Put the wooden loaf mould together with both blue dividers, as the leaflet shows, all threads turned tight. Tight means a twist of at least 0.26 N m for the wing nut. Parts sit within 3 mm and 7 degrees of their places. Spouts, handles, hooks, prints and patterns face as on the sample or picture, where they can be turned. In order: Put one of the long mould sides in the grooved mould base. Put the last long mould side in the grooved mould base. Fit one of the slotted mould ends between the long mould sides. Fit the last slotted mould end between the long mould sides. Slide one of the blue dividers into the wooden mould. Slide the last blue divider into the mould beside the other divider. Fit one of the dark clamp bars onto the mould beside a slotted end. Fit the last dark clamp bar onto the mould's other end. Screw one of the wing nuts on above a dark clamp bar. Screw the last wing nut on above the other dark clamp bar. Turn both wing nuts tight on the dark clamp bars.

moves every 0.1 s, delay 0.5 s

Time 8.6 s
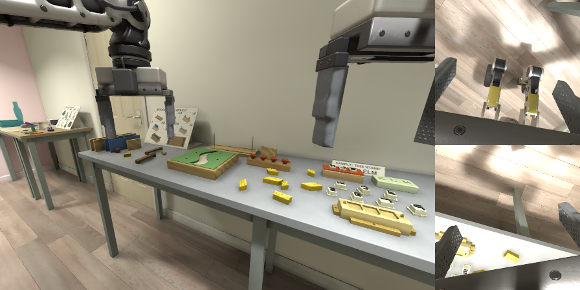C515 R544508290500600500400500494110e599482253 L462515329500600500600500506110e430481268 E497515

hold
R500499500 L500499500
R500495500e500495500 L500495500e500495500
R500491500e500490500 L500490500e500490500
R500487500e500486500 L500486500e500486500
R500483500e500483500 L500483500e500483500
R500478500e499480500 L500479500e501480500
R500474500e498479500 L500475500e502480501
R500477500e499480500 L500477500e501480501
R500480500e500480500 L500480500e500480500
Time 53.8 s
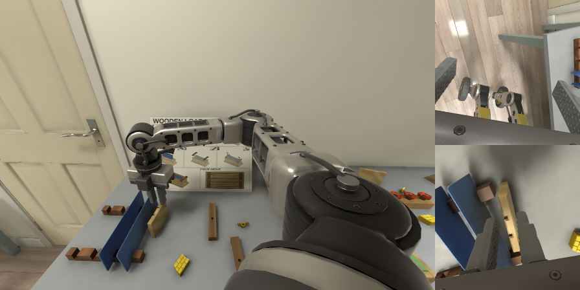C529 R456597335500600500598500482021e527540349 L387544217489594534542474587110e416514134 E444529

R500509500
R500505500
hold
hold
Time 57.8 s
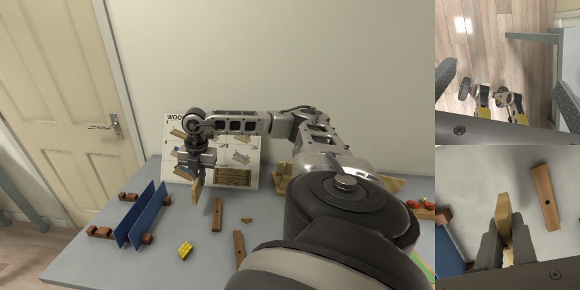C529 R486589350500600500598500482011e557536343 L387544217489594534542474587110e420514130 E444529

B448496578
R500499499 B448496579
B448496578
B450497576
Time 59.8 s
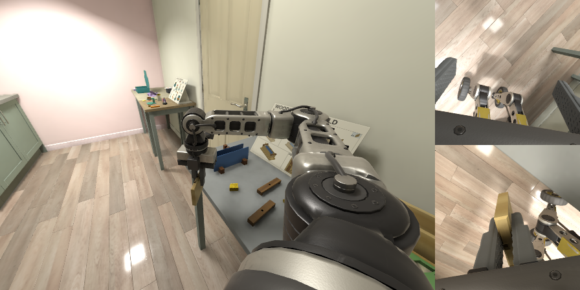C529 R486589350500600500598500482011e558536344 L387544217489594533542474587110e416514134 E444529

B500500446
L500500500 B500500439
L500500501 B499500433
R501500501 B499500429
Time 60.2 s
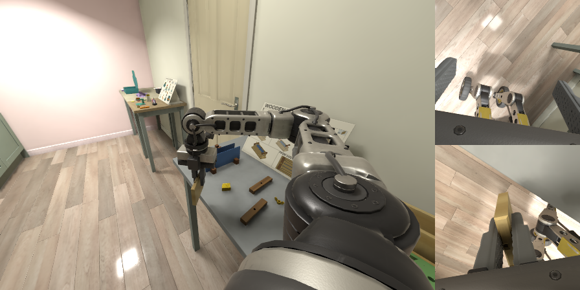C529 R486589350500600500598500482011e558536344 L387544218489594533542474587110e416513134 E444529

B500500426
B500500423
B500500421
B500500420
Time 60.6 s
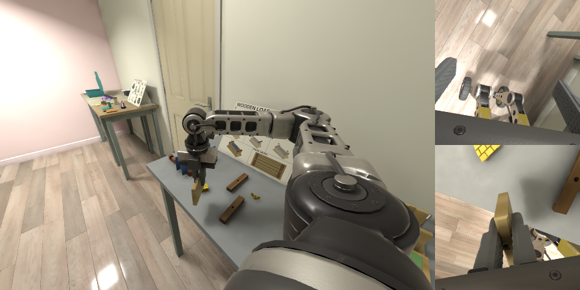C529 R486589350500600500598500482011e562536342 L387544218489594533542474587110e414513137 E444529

B500500420
B500500422
B500500424
B500500427
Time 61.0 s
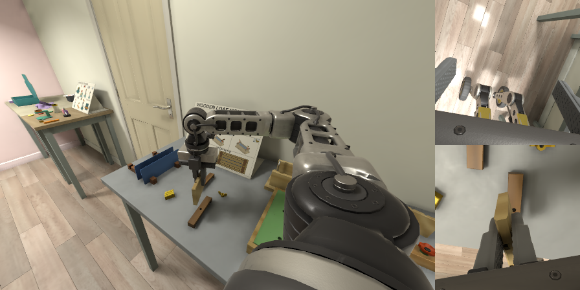C529 R487589350500600500598500482011e562536342 L387544218489594533542474587110e413513137 E444529

B500500432
B500500437
B500500443
B500500449
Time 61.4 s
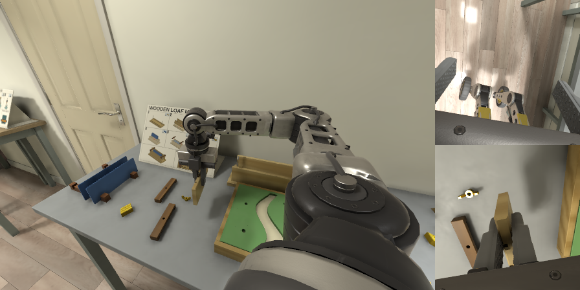C529 R487589350500600500598500482011e562536342 L387544218489594533542474587110e413513137 E444529

R499500499 B500500456
L500500499 B500500464
B500500473
B500500482
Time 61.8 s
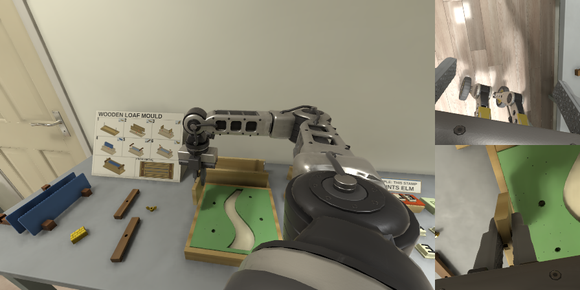C529 R487589350500600500598500482011e558536343 L387544218489594533542474587110e416513134 E444529

L500500499 B500500491
R499500500
hold
hold
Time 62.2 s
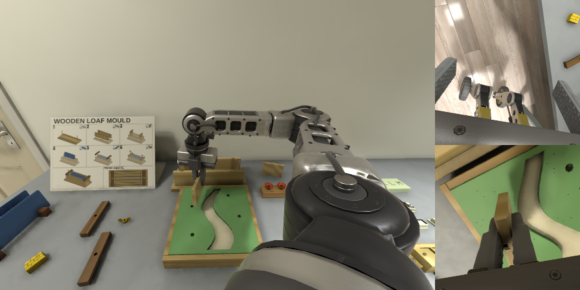C529 R486589350500600500598500482011e558536344 L387544218489594533542474587110e416513134 E444529

hold
E502501
E519504
E546510
